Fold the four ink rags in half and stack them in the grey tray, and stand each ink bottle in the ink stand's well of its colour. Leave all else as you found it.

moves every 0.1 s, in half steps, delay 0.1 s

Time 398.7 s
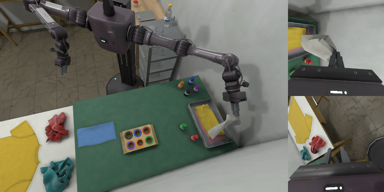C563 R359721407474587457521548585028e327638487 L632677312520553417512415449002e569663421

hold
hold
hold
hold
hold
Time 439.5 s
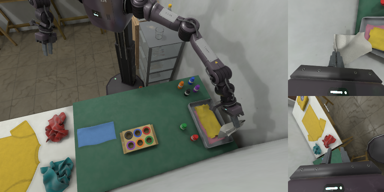C563 R359671407474587457521548585028e327588487 L629678297545559433500575566002e564622411

hold
hold
hold
hold
hold
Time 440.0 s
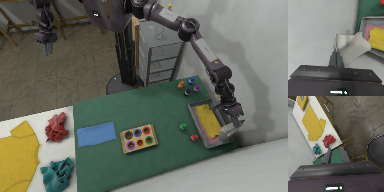C563 R359671407474587457521548585028e327588487 L629678297545559433500575566002e564622411

hold
hold
hold
hold
hold
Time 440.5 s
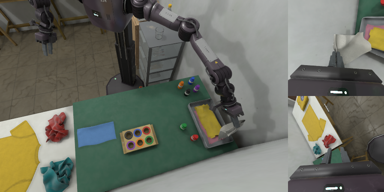C563 R359671407474587457521548585028e327588487 L629678297545559433500575566002e564622411

hold
hold
R498500504
R498504504
R498510504e501508494 Le498512499
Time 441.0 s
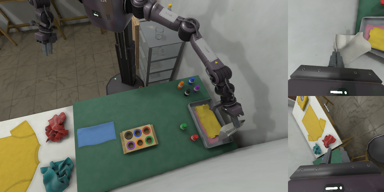C563 R359671407474587457521548585028e327589487 L629678297545559433500575566002e564622411

R498516504e503516495 L496494503e500518500
R498520504e502522496 Le500520500
R498524504e502524496 L498494504e500522500
R498530504e501528494 Le500524500
R498534504e501532494 Le500526500
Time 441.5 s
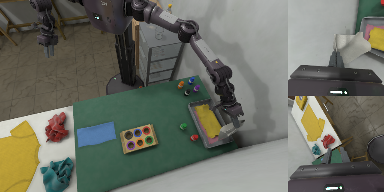C563 R358677407474587457521548585028e327595487 L629678297545559433500575566002e565627412

R499536502e501536494 Le498528499
R499538502e501538494 Le498532499
R498540504e501538494 Le499534497
R498540504e501536494 Le497532496
R500540504e501536494 L498496504498500499500e498530495
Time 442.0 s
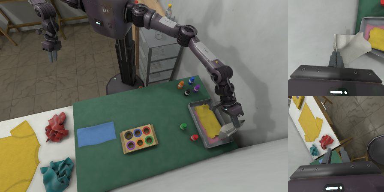C563 R359688407474587457521548585028e327606487 L629678297545559433500575566002e565635413

R500538504e503536495 Le497530494
R498536504e502538496 Le496534491
R498532504e501536498 L498496504e494534490
R498528504e501532498 Le492528489
R499522502e502524496 Le492520489
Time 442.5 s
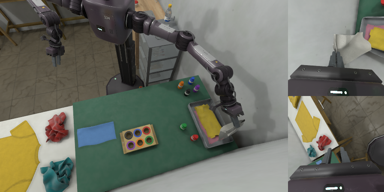C563 R359698408474587457521548585028e327616487 L629678297545559433501575566002e565644412

R499518502e503516495 L498498504
R498512504e503508495
R498508504e500506496
hold
hold
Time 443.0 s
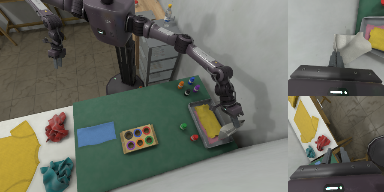C563 R359702407474587457521548585028e327620487 L629678297545559433501575566002e565646412

hold
hold
L498498504498504499500
L498500504496508498500
L499502502494512499500
L499502502492516498500
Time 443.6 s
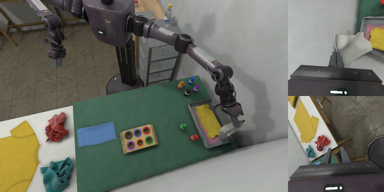C563 R359702407474587457521548585028e327620487 L629678297543557430504576565002e566647414

L501502503490516497500
L499502502490516497500
L499502502492516498500
L497502501492518498500
L497502501492516498500
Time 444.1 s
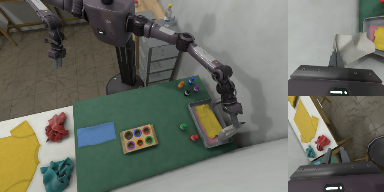C563 R359702407474587457521548585028e327620487 L629680297532551420515581557002e568648417

L499502502490516497500
L499502502490516497500
L499502502491516500500
L499502502492516498500
L497500501490516497500
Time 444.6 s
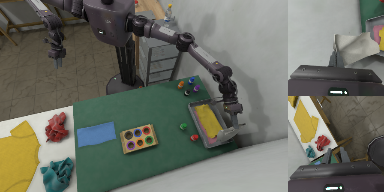C563 R359702407474587457521548585028e327620487 L629681296519544412524585547002e568649417

L498500504492514498500
L498500504496510500500
L498498504498504499500
hold
L497496505
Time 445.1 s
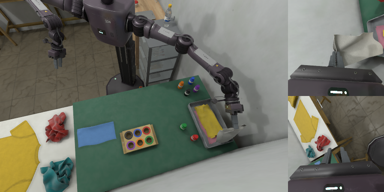C563 R359702407474587457521548585028e327620487 L630682296512539409529586541002e567650416

hold
hold
hold
hold
hold
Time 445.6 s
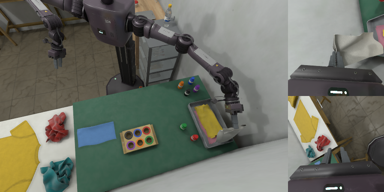C563 R359702407474587457521548585028e327620487 L629682296512539409529586541002e567650416

L499498502
hold
hold
hold
hold
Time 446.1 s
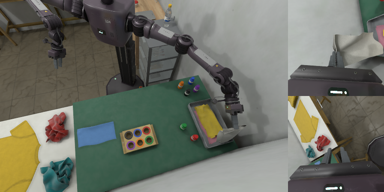C563 R359702407474587457521548585028e327620487 L630682296512539409529586541002e567650415

hold
hold
hold
hold
hold
hold
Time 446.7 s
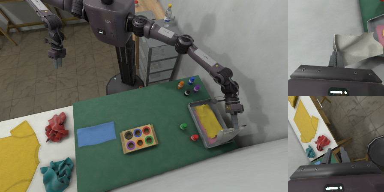C563 R359702407474587457521548585028e327620487 L630682296512539409529586541002e567650415

L497496505498502504500
L496498507496502507500
L496498507497504510500
L495500509495504513500
L495500509495504513500
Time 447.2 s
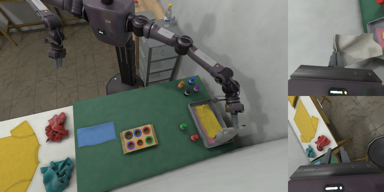C563 R359702407474587457521548585028e327620487 L629682296507538408523589538002e565650413

L497500510495504513500
L495498509494504515500
L494500511494504515500
L495498509496504512500
L496498507498502508500
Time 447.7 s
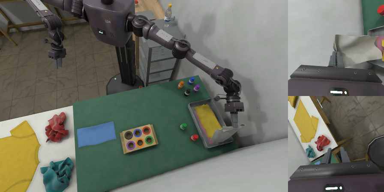C563 R359702407474587457521548585028e327620487 L629683298499535406513593534002e561653406

hold
L496496507
hold
hold
hold
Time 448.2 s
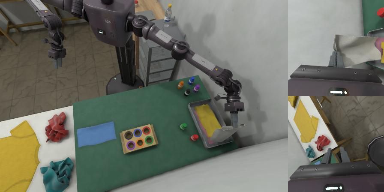C563 R359702407474587457521548585028e327620487 L629683298498534406511593534002e560653406

hold
hold
hold
L497500505e504502505
L496506507e509504514
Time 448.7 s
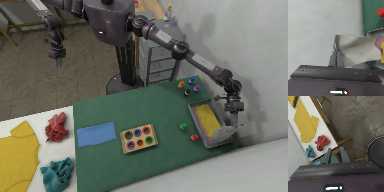C563 R359702407474587457521548585028e327620487 L629684298498535406511593534002e561653407

L497510510502498501500e516500522
L496512512e517500524
L495516518504498500500
L496514520506496501500
L495506518504496500500
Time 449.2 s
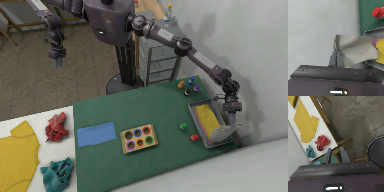C563 R359702407474587457521548585028e327620487 L629688301500538407510592538002e567652415

L495502513503498499500
L496502512
L496502512502498501500
L496504512504498502500
L498504512
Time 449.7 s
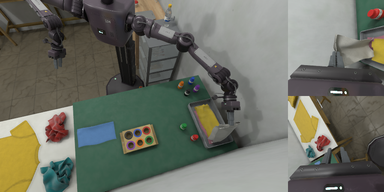C563 R359702407474587457521548585028e327619487 L629689303501541409509591541002e569650420

L501502512503498499500
L499496506
L504488502499494497500e497504494
L501496507501494498500e492516485
Re503498495 L489510521504500500500e492532489
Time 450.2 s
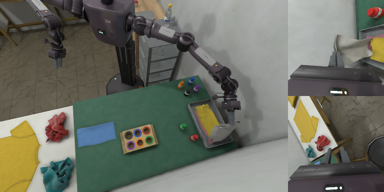C563 R359702407474587457521548585028e327620487 L630688303505542409509590542002e569651420

L487516529505500503500e494534490
L486516531505500503500e496532498
L485512533507500504500
L489512535508500502500
L488514532508498502500
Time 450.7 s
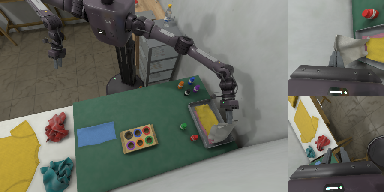C563 R359702407474587457521548585028e327620487 L629693307505547412508588548002e568657419

L488512527508496502500
L492516532510494503500
L496518534512492504500
L498520535512492502500
L495522536512492502500
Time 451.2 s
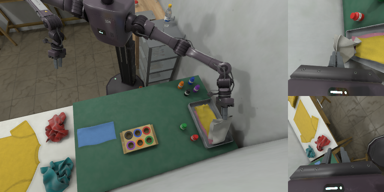C563 R359702407474587457521548585028e327620487 L628699315509557418504582557002e569666425

L495522536512492504500
L495520531510492503500
L496516525508494502500
L495512518506496501500
hold
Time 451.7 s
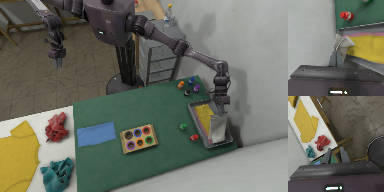C563 R359702407474587457521548585028e327620487 L627705322513564424498576564002e569672429

L498498504
hold
hold
hold
hold
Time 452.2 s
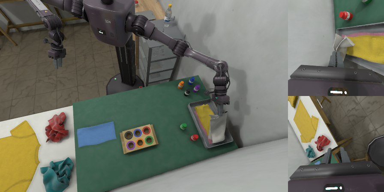C563 R359702407474587457521548585028e327620487 L627705322513564424498576565002e569672429

hold
hold
hold
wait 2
L497492505
L498488508
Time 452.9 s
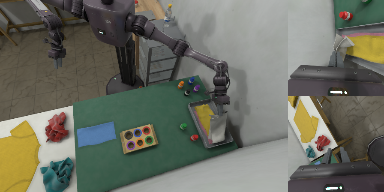C563 R359702407474587457521548585028e327620487 L627704322513564424498576565002e569672429

L498484508498498499500
L497480510
L497480514500498500500
L495484518500498500500
L495492522502498501500
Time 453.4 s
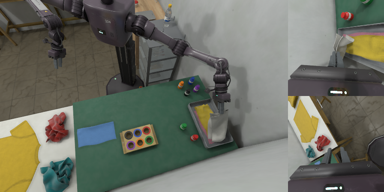C563 R359702407474587457521548585028e327620487 L626700325514564424497577564002e569674432

L494498524504498502500
L494498524504498500500
L497500523504498500500
L496500520
L497498514502500501500
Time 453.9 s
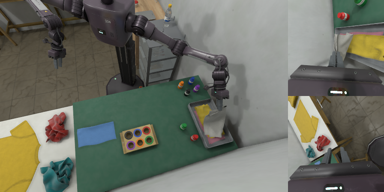C563 R359702407474587457521548585028e327620487 L626701330515566427496575566002e569677435

L497498510
hold
hold
hold
hold
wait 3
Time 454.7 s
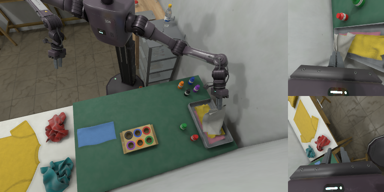C563 R359702407474587457521548585028e327620487 L625701331515567427496574567002e569677435

L498504504502498501500
L499510506
L497516510504498502500
L496520512504498502500
L496522512504496502500
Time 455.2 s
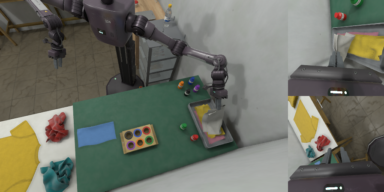C563 R359702407474587457521548585028e327620487 L625705333515569429494572569002e568678436

L498522512505496503500
L497522514505498503500
L497520514506498501500
L496520516508498502500
L496520516507498504500
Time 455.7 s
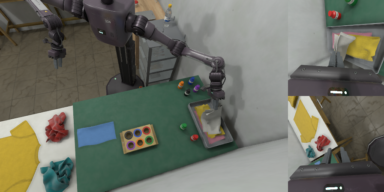C563 R359702407474587457521548585028e327620487 L625711336515573433490568573002e568680437

L495520518507498504500
L497520519508498502500
L498520517506498501500
L496520516506498501500
L495514513505500503500
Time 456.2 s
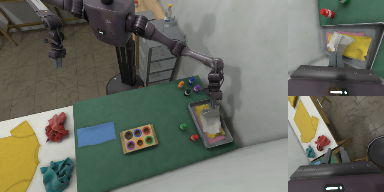C563 R359702407474587457521548585028e327620487 L624718340515578439488563577002e567681438

L496510512504500502500
hold
hold
hold
hold
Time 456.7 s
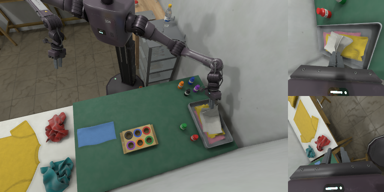C563 R359702407474587457521548585028e327620487 L624719341514579440487562578002e567681438

hold
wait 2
L499490497498500499500
L500480491496500498500
L500470487494500499500
L502462483490500497500
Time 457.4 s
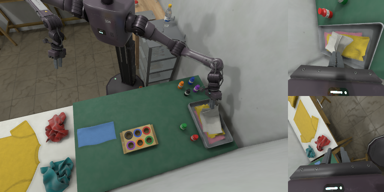C563 R359702407474587457521548585028e327620487 L624717339515577439488563577002e568680437

L504458480488500496500
L502456479488502496500
L502458479490502497500
L502458479490500497500
L503460477488502496500
